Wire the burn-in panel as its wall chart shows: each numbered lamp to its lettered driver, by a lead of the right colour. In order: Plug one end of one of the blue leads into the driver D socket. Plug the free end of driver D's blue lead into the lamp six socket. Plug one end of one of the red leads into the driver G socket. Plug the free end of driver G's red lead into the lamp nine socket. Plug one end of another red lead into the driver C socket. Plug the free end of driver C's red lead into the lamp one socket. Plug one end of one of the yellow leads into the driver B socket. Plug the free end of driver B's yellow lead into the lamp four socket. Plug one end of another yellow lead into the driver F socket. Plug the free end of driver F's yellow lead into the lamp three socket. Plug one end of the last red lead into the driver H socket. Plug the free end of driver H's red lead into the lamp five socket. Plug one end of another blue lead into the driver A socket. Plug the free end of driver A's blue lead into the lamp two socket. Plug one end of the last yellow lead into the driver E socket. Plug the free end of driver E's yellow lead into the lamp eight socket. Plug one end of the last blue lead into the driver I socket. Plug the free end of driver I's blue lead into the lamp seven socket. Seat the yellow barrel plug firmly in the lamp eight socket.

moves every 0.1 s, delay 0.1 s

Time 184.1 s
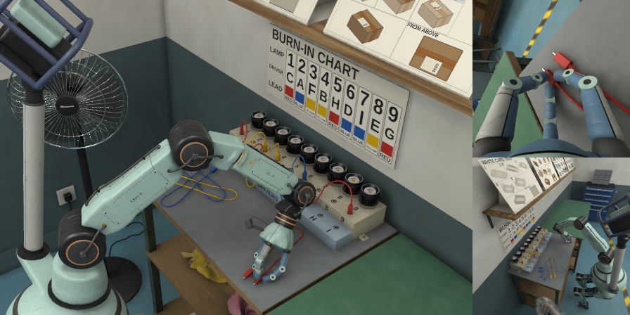C535 R517791516459574447545567559012t500487646i514505646m487505646e471697536

Rt500504500
Rt500504500m499503501
R500502500t500502499i497500499m503500499
Rt500509495i487495494m512495494
Rt500515491i479490488m521491488
Rt500517490i478490486m522490486
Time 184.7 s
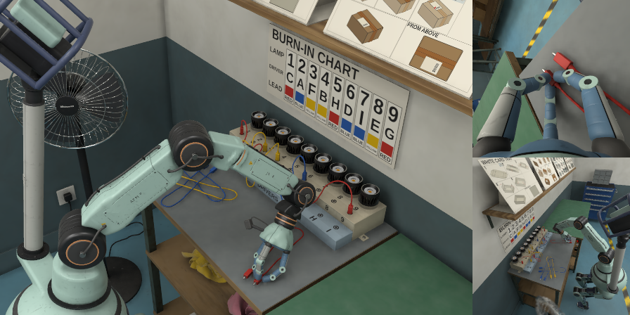C535 R516791516459574447545567558008t500491646i512505645m488505645e471698536

Rt500516490
hold
hold
R500497503t500513492i478491486
R500492505502500499500
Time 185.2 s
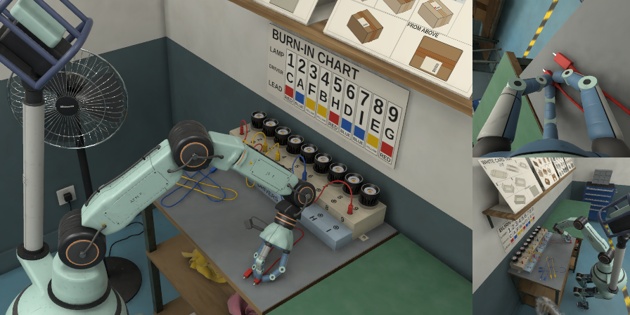C535 R516791517459574447545567558005t500495643i512504645m488504645e471697536

R501487507504502495500t500511494m522491486
R502483509506505490500
R504479513508506487500t500509494i477491485m523491485
R506478517509506487500
R509477521509507486500
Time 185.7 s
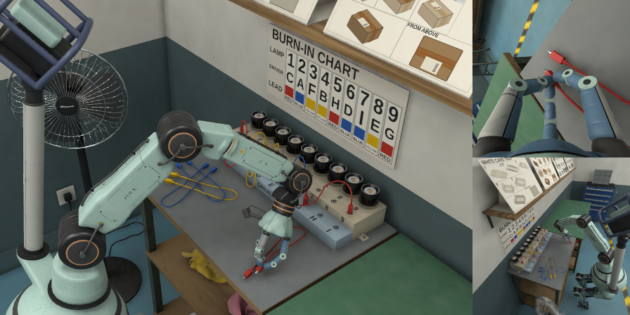C535 R518781523469586459560551561004t500495643i512504645m488504645e462687534

R513477523509507486500
R516478525509507486500
R518480527509507486500t500509495i476492484m523492485
R518483527509507486500
R519486527509507486500
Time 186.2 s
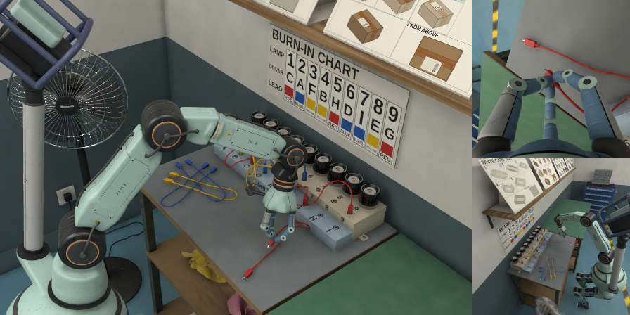C535 R527771538489597477578522558004t500496643i512504645m488504645e454681534

R521488527509507485500t500508496m524492485
R522490527509506485500
R523492527509506486500i475492484m524493485
R524494528509507486500
R524497527509507486500
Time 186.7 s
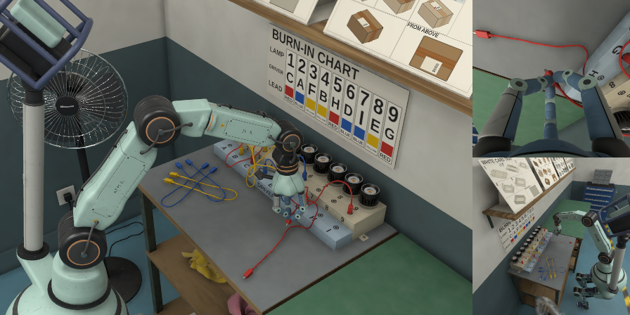C535 R540765553514599493587491548004t500496643i512505645m488505645e451679535

R524499527509506485500
R525502526510506485500t500507496i475493484m525493484
R525504524510507485500
R523508522509507485500
R520511518509506485500
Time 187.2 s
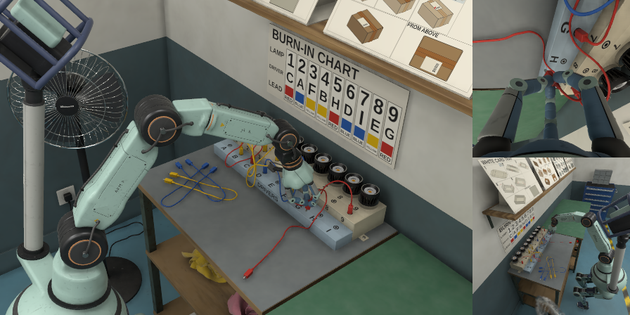C535 R554766567539592506586461533004t500496643i512505645m488505645e452680537

R517513513509507485500t500506497
R513515509508507485500
R508514506507505487500i474493483
R505511503506503491500
R502507500504502495500t500505497
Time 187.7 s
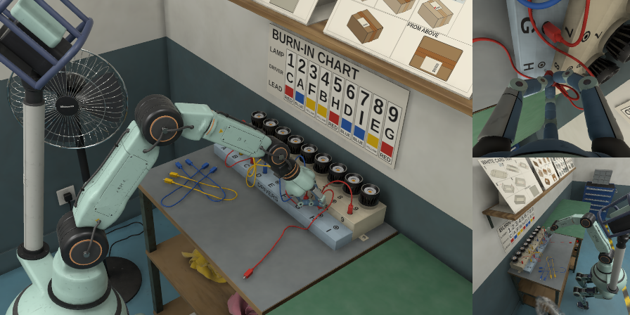C535 R561772572560579513577438517004t500496643i512505645m488505645e452681538

hold
R500501500
Rm526494483
R500501500t500505498i474494483
R500503498501500498500t500504498m526494484
R500506496502500497500m525494484
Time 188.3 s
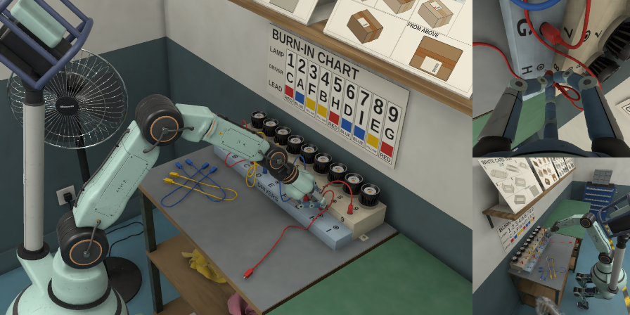C535 R562773572562577514576437516004t500496644i512505645m488505645e452681538

R500507497
R500506499
R500505500
R500504500t500503498m526494483
R500503500
